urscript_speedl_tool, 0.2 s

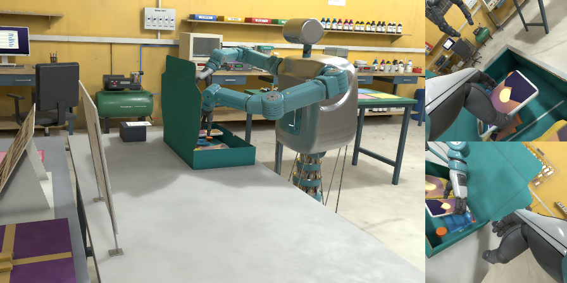R -45 348 2143, -8 99 -7, -75 -10 -66, 48, tips 15 16 125, 22 79 126, 4 78 126. L -11 486 1927, 0 100 0, 38 0 -93, 73, tips 15 -3 124, 21 -91 125, 5 -92 126. Base. Camera 568, 1 27 96, 100 -5 0

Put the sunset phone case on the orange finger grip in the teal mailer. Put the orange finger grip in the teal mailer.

speedl(in_tool([-0.035, -0.003, -0.033, -0.05, 0.00, 0.16]), a=5) # right
rq_move(128) # right
set_thumb([0.000, 0.000, 0.000]) # right
set_index([0.000, 0.000, 0.000]) # right
set_middle([0.000, 0.000, 0.000]) # right
speedl(in_tool([0.001, -0.010, 0.058, 0.00, 0.00, 0.00]), a=5) # left
rq_move(99) # left
set_thumb([0.000, 0.000, 0.000]) # left
set_index([0.000, 0.000, 0.000]) # left
set_middle([0.000, 0.000, 0.000]) # left
set_base([0.000, 0.000, 0.00])
